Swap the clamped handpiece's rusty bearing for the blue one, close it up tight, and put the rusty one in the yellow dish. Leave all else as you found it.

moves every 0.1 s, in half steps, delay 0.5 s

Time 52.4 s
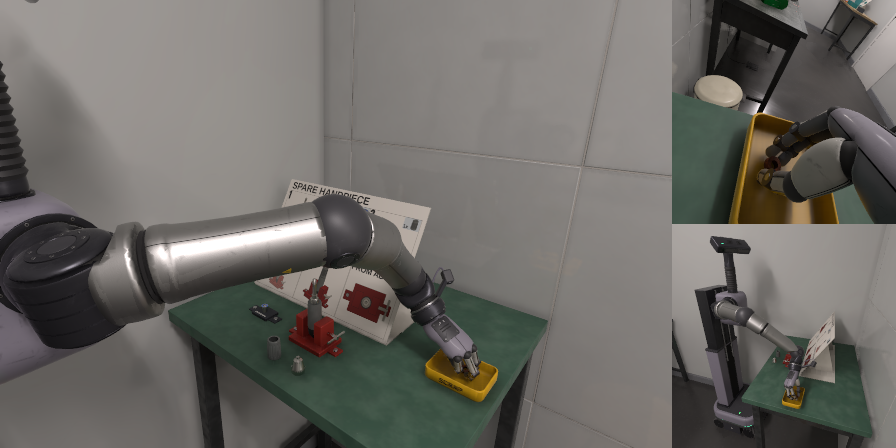C519 R563622404534593516542500409015t513523605i519549606m505551605r492536547e501542367

R489430502
R476408508r500500502
R450392517
R424386527
R402388537500494498500
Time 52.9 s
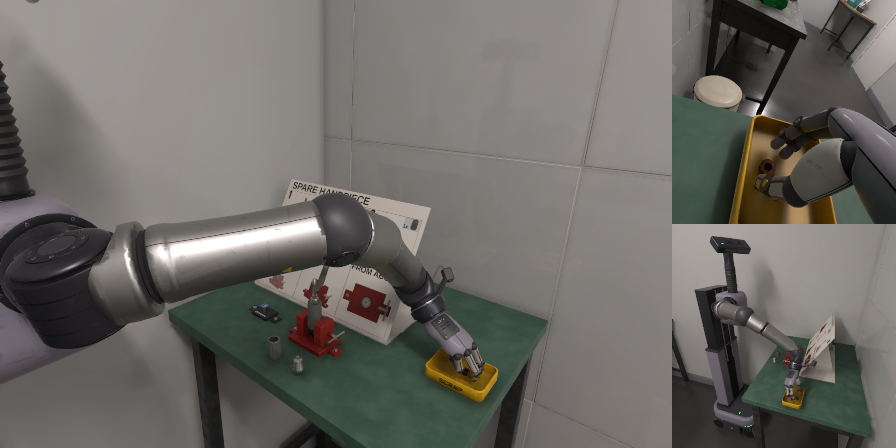C519 R563621404534593516542500409027t513519605i519559606m505559606r492534553e501542367

R387394540499486496500
R374410544499472494500
R365428546498460491500e475442483
R359448549498446487500
R354464551497436483500
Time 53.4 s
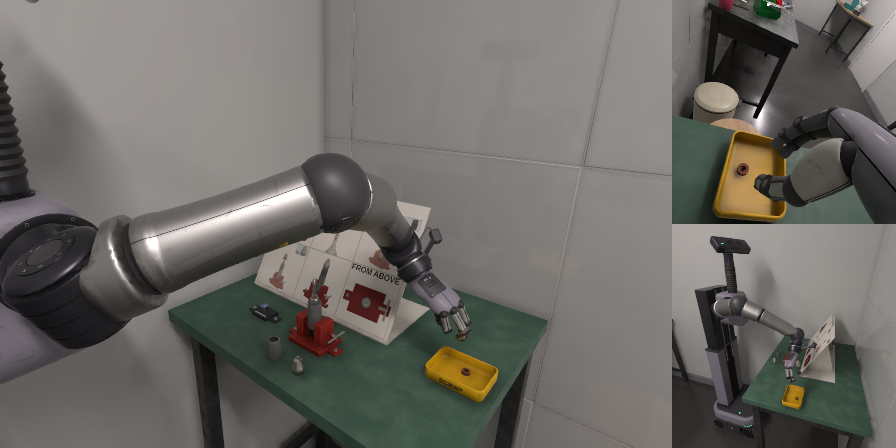C519 R554600407534593516543500410028t513519605i519559606m506559605r492534555e500529362

R352474552497430483500
R352478552495426485500
R362484554492426488500
R374492556485426491500
R390500559480426496500
